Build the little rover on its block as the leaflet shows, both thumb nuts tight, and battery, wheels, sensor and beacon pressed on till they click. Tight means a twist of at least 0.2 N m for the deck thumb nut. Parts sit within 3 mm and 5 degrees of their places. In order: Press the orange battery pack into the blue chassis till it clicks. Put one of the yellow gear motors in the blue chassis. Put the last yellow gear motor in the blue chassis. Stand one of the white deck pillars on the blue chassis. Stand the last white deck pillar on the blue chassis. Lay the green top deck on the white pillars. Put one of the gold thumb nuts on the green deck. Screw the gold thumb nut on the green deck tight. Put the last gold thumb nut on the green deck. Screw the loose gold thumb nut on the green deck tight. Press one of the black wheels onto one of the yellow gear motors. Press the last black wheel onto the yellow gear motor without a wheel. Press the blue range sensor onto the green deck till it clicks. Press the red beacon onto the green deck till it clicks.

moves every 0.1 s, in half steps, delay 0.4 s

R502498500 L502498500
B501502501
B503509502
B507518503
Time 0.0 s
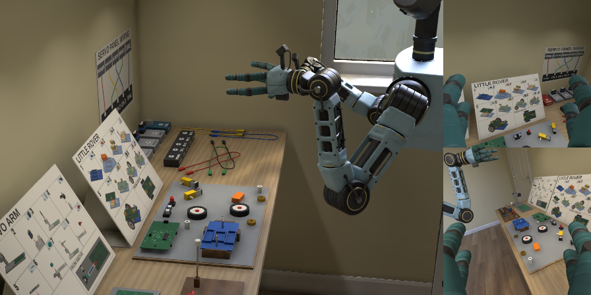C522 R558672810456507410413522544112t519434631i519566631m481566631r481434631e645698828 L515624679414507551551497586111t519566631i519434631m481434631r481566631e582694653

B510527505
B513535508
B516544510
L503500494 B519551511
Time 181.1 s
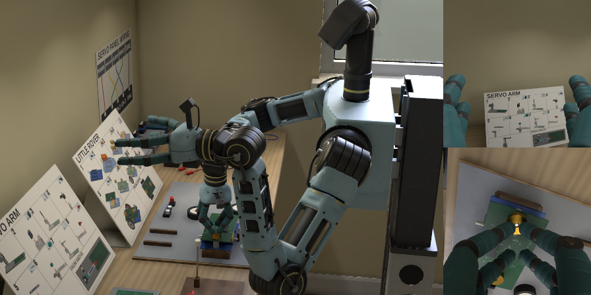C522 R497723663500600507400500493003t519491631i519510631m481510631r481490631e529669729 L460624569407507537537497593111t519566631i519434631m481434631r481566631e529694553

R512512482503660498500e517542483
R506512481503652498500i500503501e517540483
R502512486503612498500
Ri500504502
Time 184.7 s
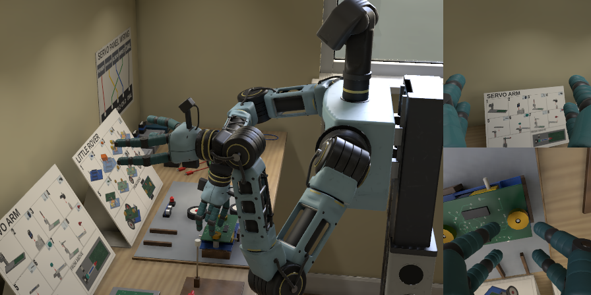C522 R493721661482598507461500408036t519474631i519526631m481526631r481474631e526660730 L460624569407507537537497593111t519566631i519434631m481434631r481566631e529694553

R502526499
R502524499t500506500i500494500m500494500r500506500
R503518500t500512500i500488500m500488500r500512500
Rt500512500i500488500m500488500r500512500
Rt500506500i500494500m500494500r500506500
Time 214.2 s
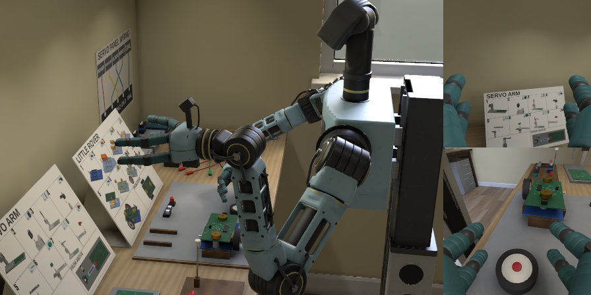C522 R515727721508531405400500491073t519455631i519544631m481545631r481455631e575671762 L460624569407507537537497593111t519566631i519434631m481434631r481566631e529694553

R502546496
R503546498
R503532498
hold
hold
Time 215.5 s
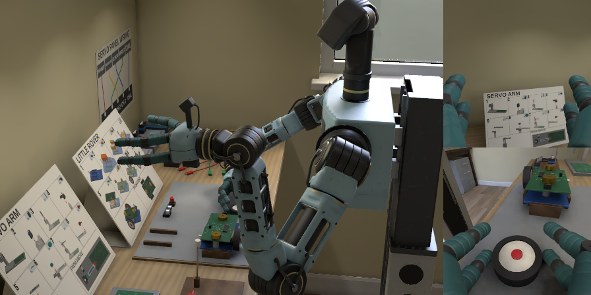C522 R515735721509531405400500491054t519465631i519535631m481537631r481464631e572675759 L460624569407507537537497593111t519566631i519434631m481434631r481566631e529694553

Rt500519495i500472491m500468490r500534490
Rt500492502i500511503m500497500r500504500
Rt500485504
Ri500523506r500505500
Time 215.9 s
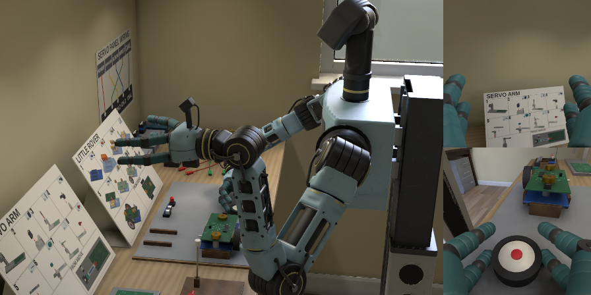C522 R515736721509531405400500491035t519473630i519525630m481534631r481465631e572675759 L460624569407507537537497593111t519566631i519434631m481434631r481566631e529694553

Rm500495500
Rm500494499r500507499
Rm500493499r500508499
R502486499
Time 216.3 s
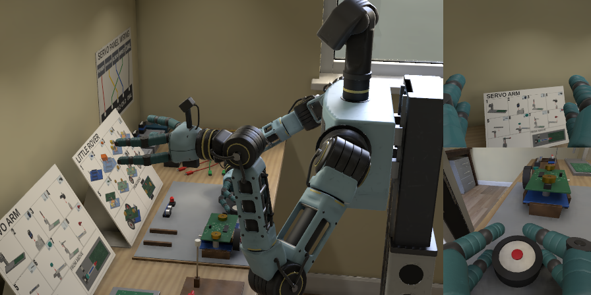C522 R515736721509531405400500491029t519474630i519520629m481534631r481465631e572675759 L460624569407507537537497593111t519566631i519434631m481434631r481566631e529694553

R502462499m500492499r500509499
R502436499m500491499r500510499
R502418499
R499410496503502500500m500490499r500511499
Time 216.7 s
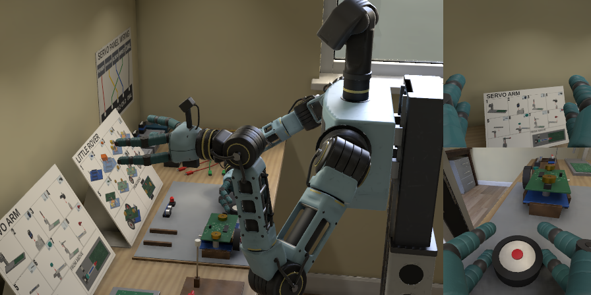C522 R515736721509531405400500491045t519469631i519531631m481534631r481465631e572675760 L460624569407507537537497593111t519566631i519434631m481434631r481566631e529694553

R496408488508508501500r500511498
R488416472518522502500m500489499r500512498
R478432454532538500500m500488498
R470456440544552496500r500513498
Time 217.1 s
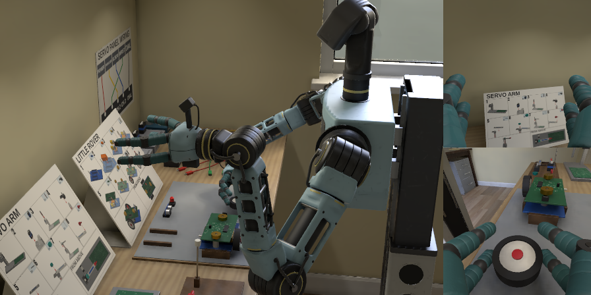C522 R515726721508531405400500491046t519469631i519531631m481534631r481466631e577669763 L460624569407507537537497593111t519566631i519434631m481434631r481566631e529694553

R463476430550560492500m500487498
R459492428552562488500m500486498r500514498
R454498427550564484500
R452500428549564483500m500485498r500515497
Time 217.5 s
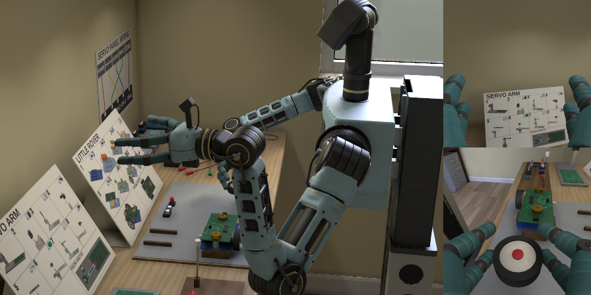C522 R513714717499540408400500501046t519469631i519531631m481535631r481466631e583661767 L460624569407507537537497593111t519566631i519434631m481434631r481566631e529694553

R448502426547564479500e439536494
R445502429544566476500m500484497r500516497
R442502431544566472500
R440504435543568467500m500483497r500517497
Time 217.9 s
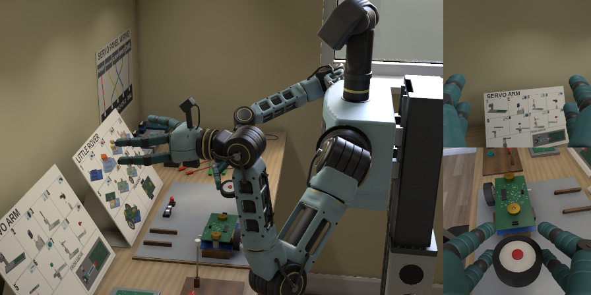C522 R505713705474568432407502537046t519469631i519531631m481534631r481466631e587653768 L460624569407507537537497593111t519566631i519434631m481434631r481566631e529694553

R439504438541568464500
R439506438536568460500m500482497r500518497
R442508438532566455500r500518496
R445510439528564453500m500481496r500519496
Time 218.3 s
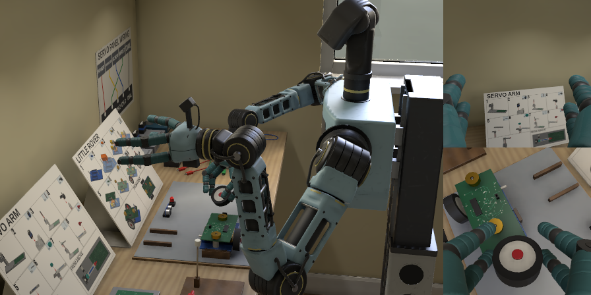C522 R497715694468586461426503567046t519469631i519531631m481534631r481466631e569663764 L460624569407507537537497593111t519566631i519434631m481434631r481566631e529694553

R449510441524564451500
R450514442518564449500m500480496r500520496
R451518444512564448500
R453534447508562448500r500521495
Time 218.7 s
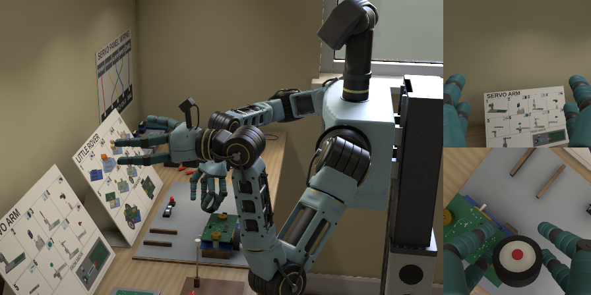C522 R488716687478596485452502587046t519469631i519531631m481534631r481466631e550670752 L460624569407507537537497593111t519566631i519434631m481434631r481566631e529694553

R456556451504558451500m500479495
R467570460501548460500r500522495
R482572474499532474500m500478495
R495556489
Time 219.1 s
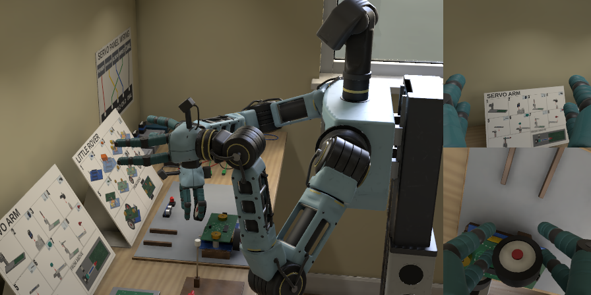C522 R479719677508600500490501600046t519469631i519531631m481534631r481466631e529671726 L460624569407507537537497593111t519566631i519434631m481434631r481566631e529694553

R502534499m500477495r500523495
Rr500523494
Rr500524494
Rm500476494
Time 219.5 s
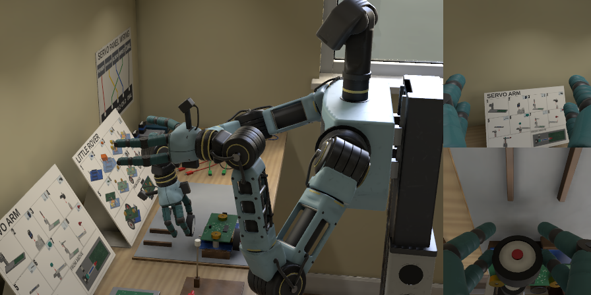C522 R474730670530595496515500599046t519469631i519531631m481533631r481466631e524671710 L460624569407507537537497593111t519566631i519434631m481434631r481566631e529694553

Rr500525494
R503500500m500475494
R513504501r500525493
R522508499r500526493e508506519
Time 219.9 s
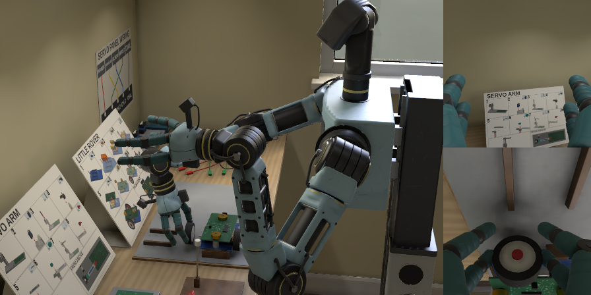C522 R474733670530595495517500599046t519469631i519531631m481533631r481466631e524672709 L460624569407507537537497593111t519566631i519434631m481434631r481566631e529694553

R528508498m500474493
R526504499r500527493
R523502498m500473493
R520500498
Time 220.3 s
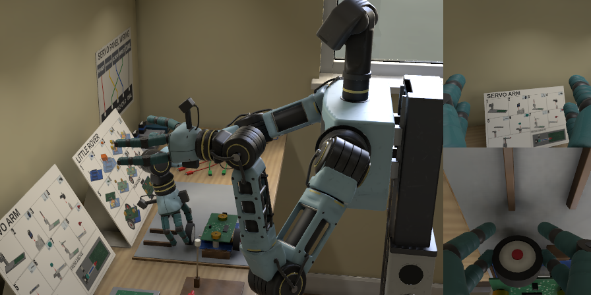C522 R475734670530595495517500599046t519469631i519531631m481533631r481467631e525673710 L460624569407507537537497593111t519566631i519434631m481434631r481566631e529694553

Rr500528492
R510498500m500472492
Rr500529492
Rm500471492
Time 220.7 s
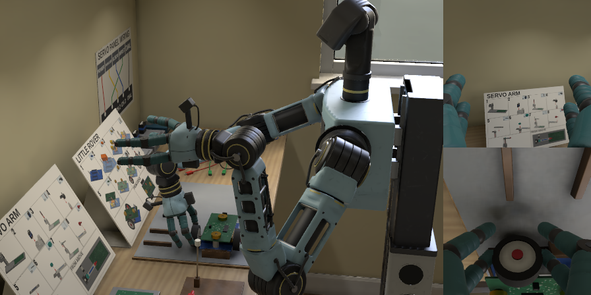C522 R478734670530595495517500599046t519469631i519531631m481533631r481467631e526674713 L460624569407507537537497593111t519566631i519434631m481434631r481566631e529694553

hold
Rr500530491
Rm500470491
hold
R502500503r500531491
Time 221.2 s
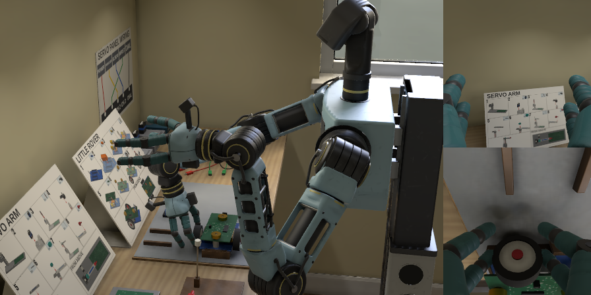C522 R479734669530595495517500599046t519469631i519531631m481533631r481467631e527675714 L460624569407507537537497593111t519566631i519434631m481434631r481566631e529694553

Rm500469491
Rr500532490
hold
Rm500468490
Rr500533490
Rr500533489
R506498501m500467490
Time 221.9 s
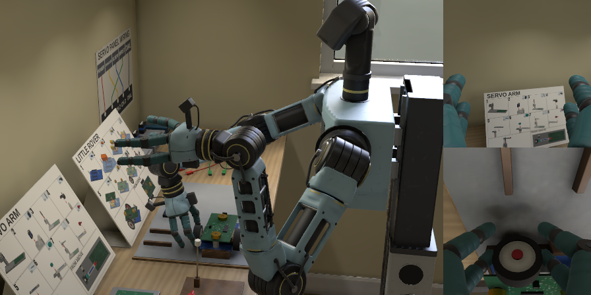C522 R479734670530595495517500599046t519469631i519531631m481533631r481467631e527675715 L460624569407507537537497593111t519566631i519434631m481434631r481566631e529694553

R510498500r500534489
R513498501
R512500499m500466489
Rr500535488
hold
R506500501r500536488
